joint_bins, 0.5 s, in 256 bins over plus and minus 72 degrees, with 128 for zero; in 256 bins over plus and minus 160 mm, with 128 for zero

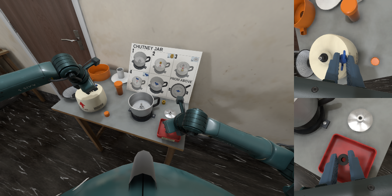R joints 34 41 -59 128 -154 85 51, 413 -117 62, 51 15 -85, 30 -95 1, 21. L joints 78 53 -80 105 -124 73 -1, 564 246 170, 55 1 -84, -69 -56 -46, 15. Torso joints 398. Base. Head -1 44. Camera 111 -2 530, 72 -2 -70, -3 -100 0

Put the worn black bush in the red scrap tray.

122 128 125 122 121 119 128 0 128 128 128 128 128 128 128 0 128 128 128 128 128 128
